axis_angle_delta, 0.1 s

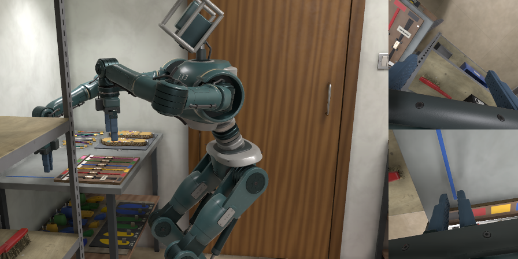R 609 -113 39, 0 0 -100, -41 -91 0, 15. L 401 162 231, 0 0 -100, 0 100 0, 110. Base. Camera 582 1465 582, -33 -91 -26, -94 34 0

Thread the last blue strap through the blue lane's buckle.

right position: 0.0 -0.1 -1.5; rotation: -0.42 0.36 0.83 0.1
left position: 0.0 0.0 0.0
base: 0.0 0.0 0.0
